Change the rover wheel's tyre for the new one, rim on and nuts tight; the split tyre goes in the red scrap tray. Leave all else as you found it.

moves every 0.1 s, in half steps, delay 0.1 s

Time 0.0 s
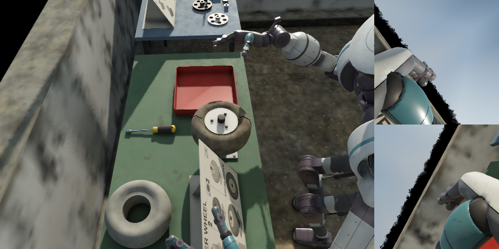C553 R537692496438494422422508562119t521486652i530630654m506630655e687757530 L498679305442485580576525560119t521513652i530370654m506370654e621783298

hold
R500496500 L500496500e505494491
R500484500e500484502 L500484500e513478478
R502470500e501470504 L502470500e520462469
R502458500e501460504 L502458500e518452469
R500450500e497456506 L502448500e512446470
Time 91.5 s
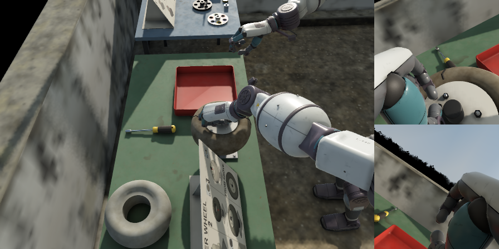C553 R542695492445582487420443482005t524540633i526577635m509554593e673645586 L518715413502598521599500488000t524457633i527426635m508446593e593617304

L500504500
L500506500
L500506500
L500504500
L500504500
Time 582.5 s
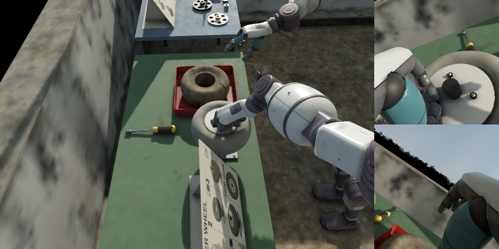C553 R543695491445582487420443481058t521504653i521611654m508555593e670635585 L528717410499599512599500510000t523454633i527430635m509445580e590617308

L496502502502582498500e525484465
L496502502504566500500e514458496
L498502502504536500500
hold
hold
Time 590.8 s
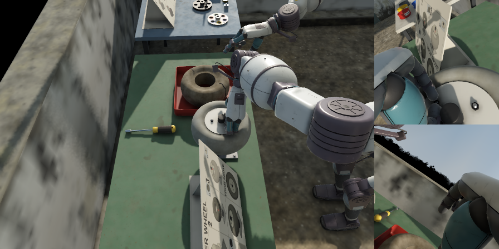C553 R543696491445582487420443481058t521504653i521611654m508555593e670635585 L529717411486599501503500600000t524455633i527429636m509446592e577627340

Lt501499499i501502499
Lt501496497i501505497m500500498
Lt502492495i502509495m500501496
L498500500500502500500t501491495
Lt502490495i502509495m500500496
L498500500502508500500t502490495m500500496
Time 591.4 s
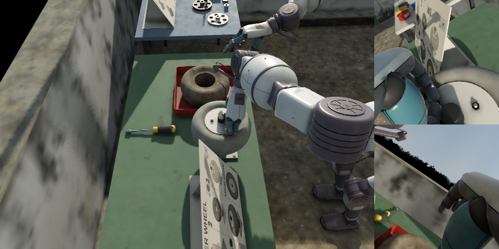C553 R543696491445582487420443481058t521504653i521611654m508555593e670635585 L529717411486599500505501600000t523454633i528430635m509446589e577627340

L498500498502542500500m500500496e509478470
L496500494500580500500m500500496
L496500494500600500500e528464417
L494500494502606500500m500500496e536466407
L494502496502608500500e543472399
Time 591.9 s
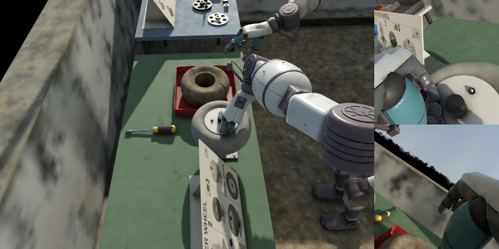C553 R543696491445582487420443481058t521504653i521611654m508555593e670635585 L529717411488599505544501590000t523454633i528430635m509446584e581621329

L494502496502608500500t503490495i501509496m500499497
L492502498502606500500e551492397
L492502498502604500500e548488417
L494502500502594500500m500499499e538488439
L496502502502582498500
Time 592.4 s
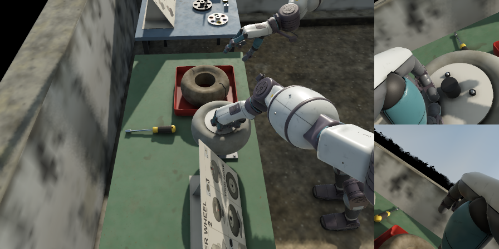C553 R543696491445582487420443481058t521504653i521611654m508555593e670635585 L528717410500599512600500501000t523455633i528431635m509445580e592616304

L496502502504568498500e516464490
L498502502504538500500
hold
hold
L500500500500500500500
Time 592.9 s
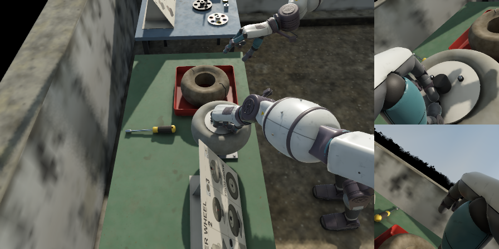C553 R543696491445582487420443481058t521504653i521611654m508555593e670635585 L528717410506599512589500455000t523455633i528431635m509444579e596611301

hold
hold
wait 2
Lt501495497i500504498e500510496
L502502502500494500500t499500500i500501500e502526486
L504504502500466500500t500501500i500499500e499564476
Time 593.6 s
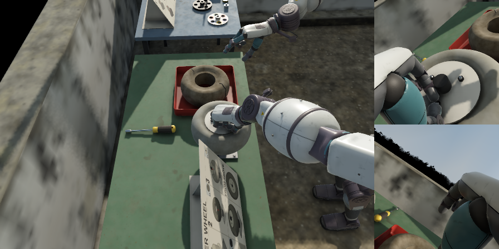C553 R543696491445582487420443481058t521504653i521611654m508555593e670635585 L528717410506599512590500456000t524455633i527431635m509444579e596611300

Re500504498 L506502500500436500500e492574488
L506502498500418500500t501502500i500498500
L506500500498408502500e465522549
L506502504498400502500t500502500i500497500e452508581
L504500506496396502500m500501503
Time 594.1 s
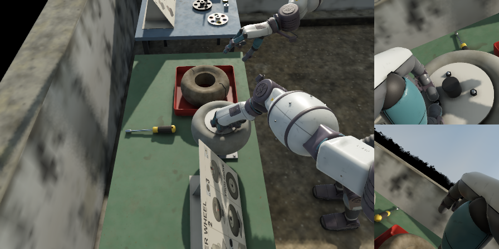C553 R543696491445582487420443481058t521504653i521611654m508555593e670636586 L529717410498599515598499522000t524457633i527429635m509444579e592624302

L504500506496394500500m500501505e447514609
L506504506496394498500i499499500m500500507e451504617
L504498508494394500500m500500508e457512617
L504498508494392500500m500500507e465522609
L504502508496410498500t501500500m500501506e476502591
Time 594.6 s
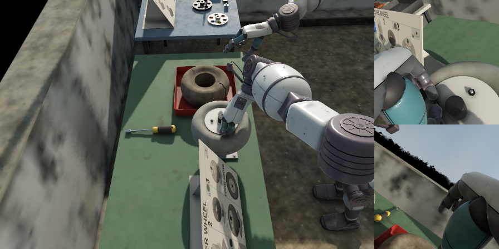C553 R543696491445582487420443481058t521504653i521611654m508555593e670636585 L529717411487599506535499594002t523458633i527426636m509445588e580628328

L500500506496452498500e488488558
L500498500
hold
hold
L498500500500498500500
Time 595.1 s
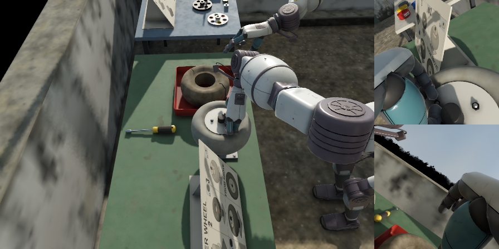C553 R543696491445582487420443481058t521504653i521611654m508555593e670636586 L530717411486599500504500600001t524458633i527426636m509446592e577628340

Lt500499500i500501500
Lt500495500i501505500
hold
L500502500i501505500
L500502500500502500500t501501500i500501500
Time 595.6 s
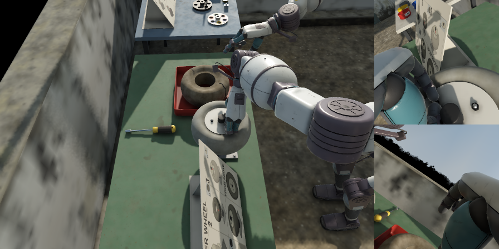C553 R543696491445582487420443481058t521504653i521611654m508555593e670636586 L529717411486599500503500600000t524454634i527430636m509446592e577628340

Lt501498498i500503498
Lt501497498m500500497
Li501504498
L500500502500502500500t501496498m500500496
Lt501495498m500500497
L498502500500504500500i501505498m500500497
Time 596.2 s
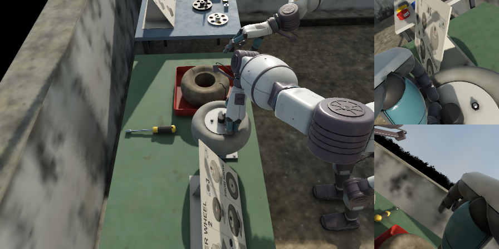C553 R543696491445582487420443481058t521504653i521611654m508555593e670636586 L529717411486599500505500600000t524455633i527430635m509446589e577628340

L498502498500534500500t501494497i501506497m500500497
L498502496500574500500m500500497e517470446
L496502494500598500500i501507497m500499497e526460423
L494502494500606500500t502493497m500499497
L494502496502606500500e541474397
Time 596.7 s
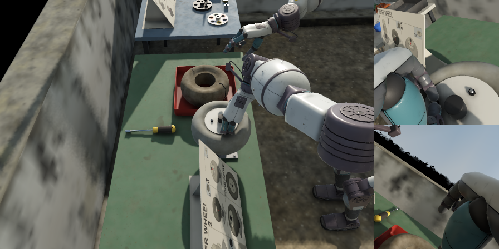C553 R543696491445582487420443481058t521504653i521611654m508555593e670636586 L529717411487599505541501591000t523454633i528430635m509446585e580622330

L494502496502606498500t502491496i501508496m500500498
L494502498502606498500e549490401
L494502500502606500500t502490495i501509495m500500498e550488411
L494502500504596500500
L496502500504584500500m500499498e529486459
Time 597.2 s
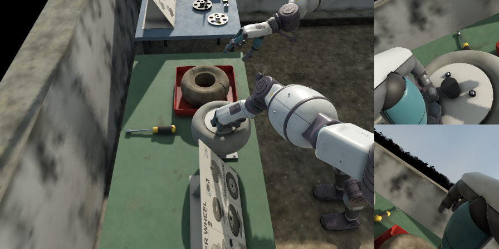C553 R543696491445582487420443481058t521504653i521611654m508555593e670636586 L528717410500599512600500504000t523454633i527430635m509445581e592617305

L496502502504572500500e516460492
L496502502502542500500
L498502500502514500500
hold
hold
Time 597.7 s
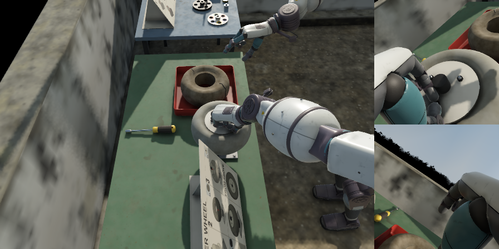C553 R543696491445582487420443481058t521504653i521611654m508555593e670636586 L528717410506599511589500455000t524454633i527430635m509444579e596611301

Lt501492497i501507497m500500499
L500502502500494500500t500497499i500502499m500500499e500524490
L504504502500464500500t500501500i500499500m500500501e499568474
Re500502500 L504504500500432500500m500500501e492576488
L504502498500414500500t501502500i500499500
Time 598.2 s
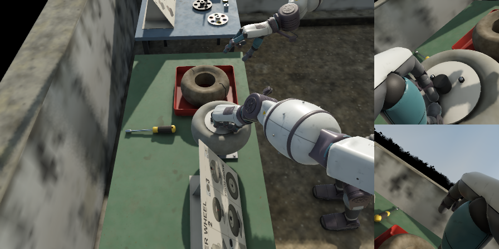C553 R543696491445582487420443481058t521504653i521611654m508555593e670636586 L528717410505599513594500465000t523454633i527430635m509444579e596617298

L506498502498404502500t500502500i500499500e462522557
L506500504498398502500t500502500i500498500e450512585
L506500506496396500500m500501506e447510600
L504500506496394500500m500502508e447516612
L504502506496394500500i499499500m500501509e451512619
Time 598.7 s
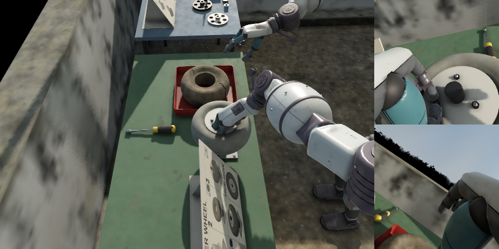C553 R543696491445582487420443481058t521504653i521611654m508555593e670636586 L529717410493599514586499551001t524457633i527427635m509444581e587625312

L504500508496394500500m500500507e459516613
L504500508496392498500i500499500e467518607
L502500508496412498500m499500503e477498593
L502498506496456498500e489486552
L502500500496488498500
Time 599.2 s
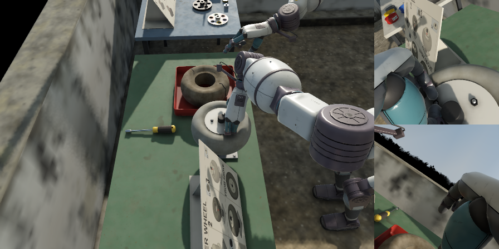C553 R543696491445582487420443481058t521504653i521611654m508555593e670635585 L529717411485599503509499600001t524457633i527426635m509446592e578628338

Lt501500500
hold
hold
L498500502t501499500i500501500
Lt500495500i500505500
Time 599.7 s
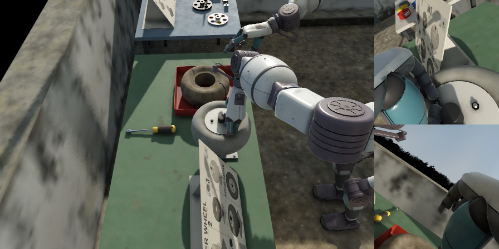C553 R543696491445582487420443481058t521504653i521611654m508555593e670635585 L529717411486599500503500600001t524457633i527426635m508446592e577628340

hold
Lt500496500i500505500
L500500500500502500500t500496500i500500499
Lt501498498i501504498
Lt501498498m500500497
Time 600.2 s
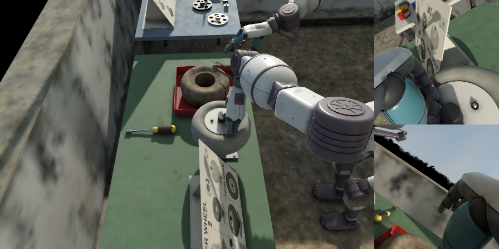C553 R543696491445582487420443481058t521504653i521611654m508555593e670635585 L529717411486599500504500600000t524454634i527429636m508446592e577627340

Lt501497498i501505498
Lt501496498m501500496
L498500500500508500500i501505498m501500496
L498500498500544500500t501495498m500500496
L498502496500582500500e518466439
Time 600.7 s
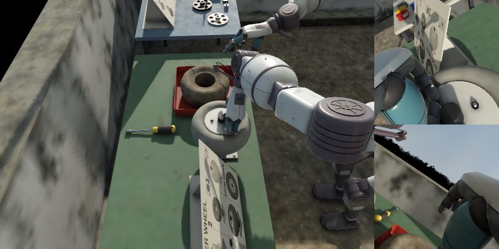C553 R543696491445582487420443481058t521504653i521611654m508555593e670635585 L529717411486599501507500600000t524454633i527430635m509446588e577627340

L496502494502600500500t502494497i501507497m500500497
L496502494502604500500t502493497m500500497e535466405
L494502496502606500500t502493496i501508496
L494502498502608500500t502492496m500499498e547482399
L494502498502606500500
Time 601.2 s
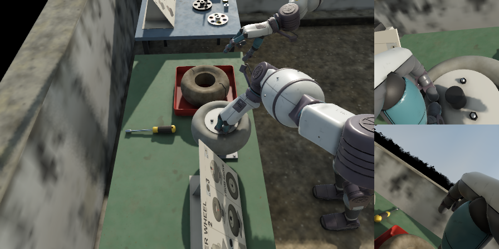C553 R543695491445582487420443481058t521504653i521611654m508555593e670635585 L529717410492599511582500558000t523454633i527430636m509446583e585619318

L494502498502604500500t502490495i502509496m500499498e548494415
L494502500502594500500
L496502502502582498500m500500497e527480463
L496502502504568498500e514462494
L498502502504538500500
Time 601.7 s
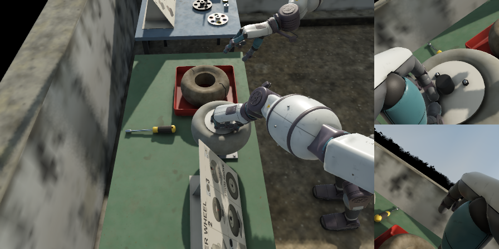C553 R543696491445582487420443481058t521504653i521611654m508555593e670636586 L528717410505599511595499470000t523454633i528430635m509444580e595615301

hold
hold
hold
L500500500
hold
hold
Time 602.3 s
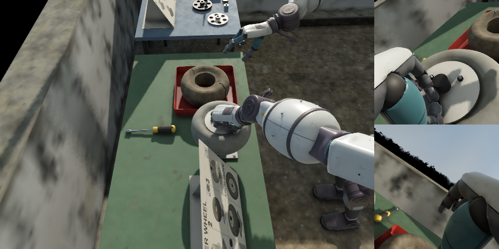C553 R543696491445582487420443481058t521504653i521611654m508555593e670636585 L528717410507599512589500455000t524454633i528430636m509445579e596611300

hold
L500500500
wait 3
Lt501491495i501508496e500510496
L502502502500494500500t500496498i500503498e500526490
L504504502500466500500t500501500i501500500e497566478
L504502500500434500500i500499500
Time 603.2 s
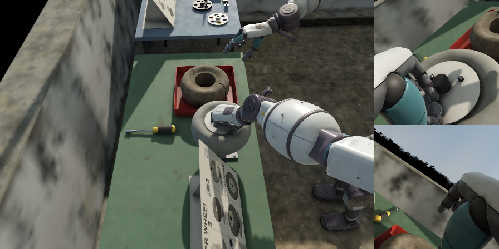C553 R543696491445582487420443481058t521504653i521611654m508555593e670636585 L528717410506599512592499460000t524454633i527430635m509444579e596614299

L506502500500414502500t501502500i500499500
L506502502498404502500i499499500
L506500504496400502500t500503500i500497500m500500501e450516583
L506500506496396500500t500502500i500497500m500501502e447508600
L506500506496394500500t500501500m500501507e447514611
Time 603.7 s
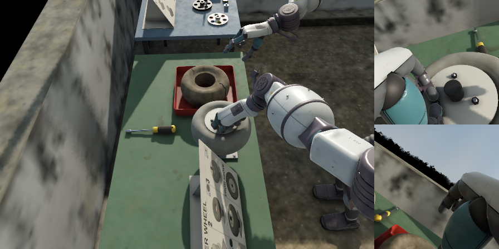C553 R543696491445582487420443481058t521504653i521611654m508555593e670636586 L529717410494599514591499542000t524457633i527428636m509445579e589626307

L504500506496394500500m500500507e451508619
L504502508496394500500m500500508e459514613
L502500510496394498500m500500507e467518607
L502500508496414498500m500500506e477498593
L502500504494454498500
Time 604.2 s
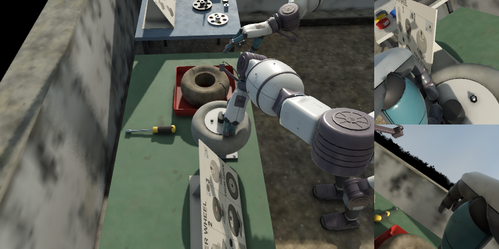C553 R543696491445582487420443481058t521504653i521611654m508555593e670635585 L529717411486599504515498599001t524457633i527426636m509446590e578629333

Li499500500
hold
hold
Lt500497500i500503500
Lt501495500i501505500
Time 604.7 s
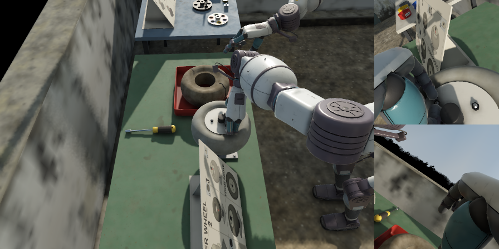C553 R543696491445582487420443481058t521504653i521611654m508555593e670636585 L529717411486599500503501600001t524457633i527426636m509445593e577628340

L500500500500502500500i501505500
Lt501496500i501505500
Lt500501499i500501499
L498502500t500497497i500504497m500500499
Lt501493496i501507496m500501496
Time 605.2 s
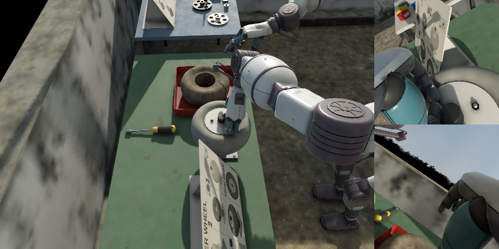C553 R543696491445582487420443481058t521504653i521611654m508555593e670636585 L529717411486599500504501600000t524454634i527430636m509445593e577628340

L500502500500502500500t502490495i502509495
Lm500500496
L500500500500508500500m500500496
L498500498500542500500m500500496e509482468
L496502496502580500500m500500496e518464441
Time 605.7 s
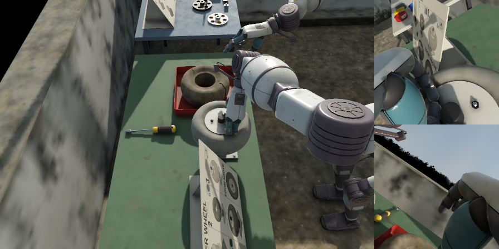C553 R543696491445582487420443481058t521504653i521611654m508555593e670636585 L529717411486599501511501599000t523454633i528430635m509446587e577628339

L496502494502600500500m500500496
L494500494500606500500e535466405
L494502496500606500500m500500496
L494502496502606500500e547486395
L492502498502606498500e551488399
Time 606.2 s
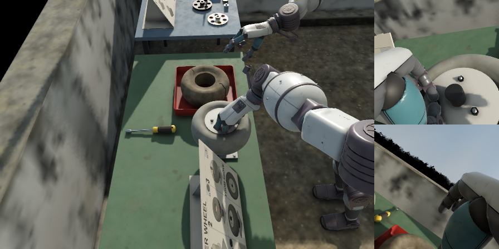C553 R543696491445582487420443481058t521504653i521611654m508555593e670636585 L529717410493599511587501549000t523454633i528430635m509446581e585620318

L492502498502604498500i501509496m500498498e548488417
L494502500504594500500e540490435
L496502500504582500500
L496502502504568500500e514462494
L498500500504538500500
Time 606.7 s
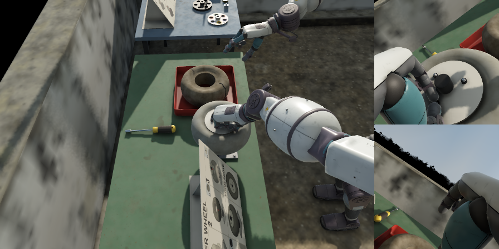C553 R543696491445582487420443481058t521504653i521611654m508555593e670635586 L528717410505599512593499464000t524454633i527430635m509444578e595616300

hold
hold
hold
Lt501493497i501506497e500506498
L502502500500494500500t500498499i500501499e500522492
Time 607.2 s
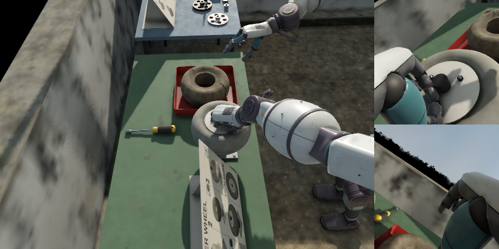C553 R543696491445582487420443481058t521504653i521611654m508555593e670636586 L528717410506599513589500454000t524454633i527430635m509444578e596611300

L504504500498466498500t500501500i500499500e497566478
L504502500498434500500
L504502498500416502500t500502500i500499500
L506500502500406502500t500502500i500499500
L506500504498400500500t500503500i499497500m500500501e452518579
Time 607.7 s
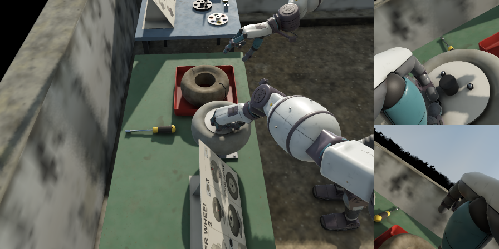C553 R543696491445582487420443481058t521504653i521611654m508555593e670636585 L528717410500599515600499503000t524455633i527429635m509444578e594623299

L506500506496396500500t500502500m500501506e447510597
L504500508496394500500m500502509e447510609
L504502508496392500500m500502509e451504617
L504500508494392500500m500501508e457512617
L504500508494394498500t501500500m500500506e465522609
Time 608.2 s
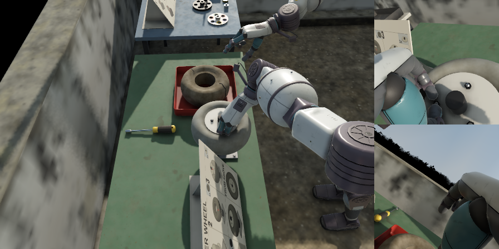C553 R543696491445582487420443481058t521504653i521611654m508555593e670635585 L529717410488599509552498585001t523458633i527426636m509446588e582627322

L502500508496410498500m500500503e476506589
L500498506496450498500m500500502e488492556
hold
hold
hold
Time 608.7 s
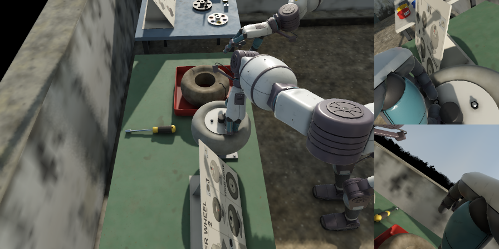C553 R543696491445582487420443481058t521504653i521611654m508555593e670636585 L530717411486599501503500600001t524457633i527426636m509446593e577629340

Lt500498500i500503500
L500500500t500495500i500505500
L500500498i501505500
Li500502500
L500500500500502500500t500501500
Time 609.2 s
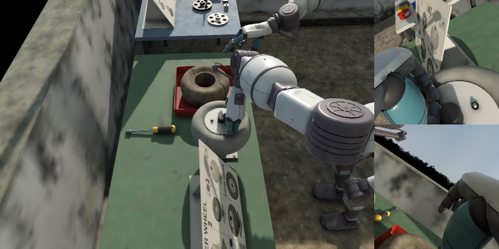C553 R543696491445582487420443481058t521504653i521611654m508555593e670636586 L529717411486599500503500600000t524454633i527429636m509446593e577628340

Lt501497498i501504498m500500499
Lt501494496i501507496m500500496
Lt501496498i501505498
L500502500500502500500t501495498m500500496
L500500500500508500500i501506497m500500496
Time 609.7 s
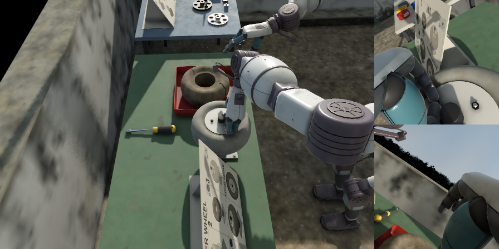C553 R543696491445582487420443481058t521504653i521611654m508555593e670636585 L529717411486599500504500600000t524454633i527430636m509446589e577628340

L498502498500542500500t501494497m500500496e509478470
L496502496500582500500t501493497i501507497m500500496
L496502494500600500500e528462417
L496502494502604500500t502492496i501508496m500499497e535466405
L496502496502606500500e543476395
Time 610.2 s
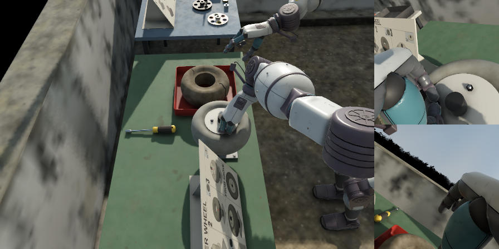C553 R543695491445582487420443481058t521504653i521611654m508555593e670636585 L529717410489599507561501579000t523454633i527430636m509446584e581622329

L494502496502606500500t503490495i502509495m500499497e549482393
L494502496502606500500
L494502498502604500500e548496415
L494502500504594500500i502510495m500499498
L496502500504582498500e527478465
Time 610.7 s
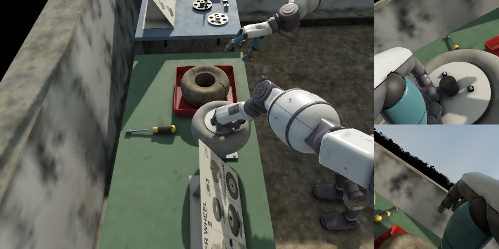C553 R543696491445582487420443481058t521504653i521611654m508555593e670636586 L528717410501599512600500492000t524454633i528430635m509445581e592617304

L498502502504566498500e514456496
L498502502502536500500
hold
L500502500502502500500
hold
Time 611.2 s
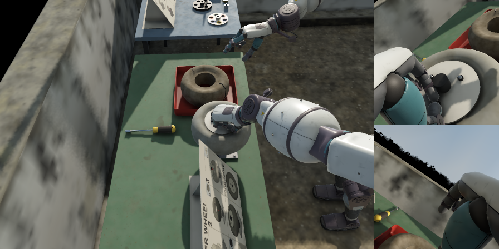C553 R543696491445582487420443481058t521504653i521611654m508555593e670636586 L528717410506599512589500455000t524454633i528430636m509444579e596611301

hold
Lt501493497i501506497
L502502500500494500500t500498499i500502499e502522488
L506504500500464500500t500501500i500499500e499570474
L506502500500432500500e492578490
